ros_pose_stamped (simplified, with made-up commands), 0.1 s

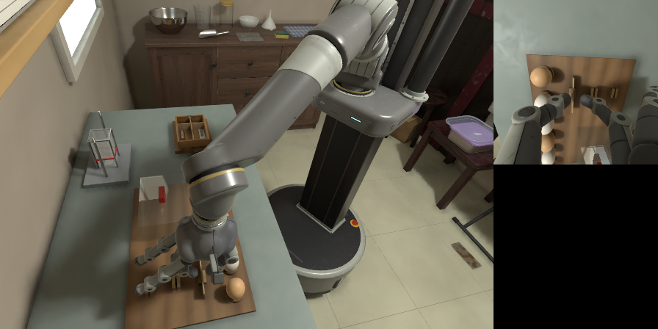R 774 122 95, 9 -5 -99, 86 -50 10, 15, tips 0 -20 175, 30 122 159, 0 18 178, -30 123 158. Base. Camera 940 376 676, -54 -50 -67, -73 68 7
pose: {position: {x: 0.7744, y: 0.1218, z: 0.0949}, orientation: {x: 0.867, y: 0.496, z: 0.026, w: 0.045}}
gripper: {position: 0.0154}
thumb: {thumb_x: 0.0000, thumb_y: -0.0205, thumb_z: 0.1753}
index: {index_x: 0.0303, index_y: 0.1220, index_z: 0.1594}
middle: {middle_x: 0.0000, middle_y: 0.0182, middle_z: 0.1777}
ring: {ring_x: -0.0303, ring_y: 0.1234, ring_z: 0.1582}
base: {forward: 0.0000, left: 0.0000, turn_left: 0.000}

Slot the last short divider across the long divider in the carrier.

pose: {position: {x: 0.7745, y: 0.1220, z: 0.0857}, orientation: {x: 0.867, y: 0.496, z: 0.026, w: 0.044}}
gripper: {position: 0.0156}
thumb: {thumb_x: 0.0000, thumb_y: -0.0198, thumb_z: 0.1752}
index: {index_x: 0.0303, index_y: 0.1259, index_z: 0.1555}
middle: {middle_x: 0.0000, middle_y: 0.0183, middle_z: 0.1777}
ring: {ring_x: -0.0303, ring_y: 0.1254, ring_z: 0.1563}
base: {forward: 0.0000, left: 0.0000, turn_left: -0.001}
